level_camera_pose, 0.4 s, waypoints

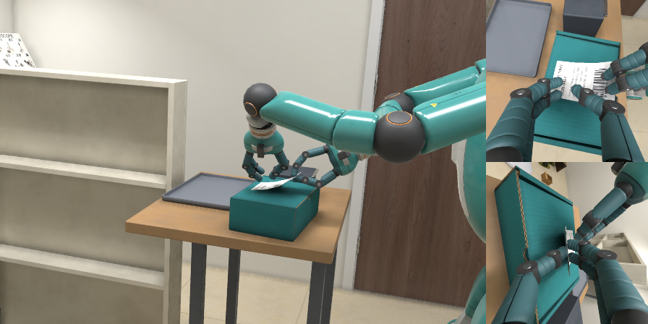R 149 325 1267, -88 47 0, -46 -86 23, 0, tips 0 -5 144, 12 6 146, -12 7 146. L 73 323 1266, 13 81 57, 98 0 -21, 13, tips 0 15 145, 12 -14 147, -12 -15 147. Base. Camera 447, 1 23 97, 100 -5 0
R537581567412547500454414523000t500500500i500500500m500500500 L518581567513581557598500479013t500500500i500500500m500500500 B500500500

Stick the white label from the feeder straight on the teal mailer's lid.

R538585567416554498447419526000t500513493i500488494m500488494 L521586573513581557598500479013
